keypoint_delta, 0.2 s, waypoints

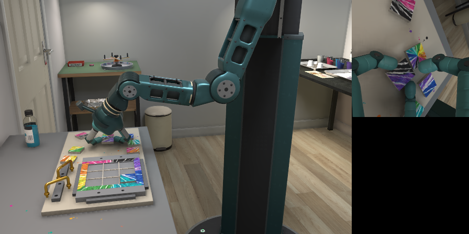R -225 412 1031, -18 75 63, 78 -29 56, 38, tips 0 -30 136, 19 11 134, -26 15 136. Base. Camera 1150, 0 32 95, 100 1 0

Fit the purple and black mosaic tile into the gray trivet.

R512486485503494505480506489t500503498i500500500m505496498 B500500500
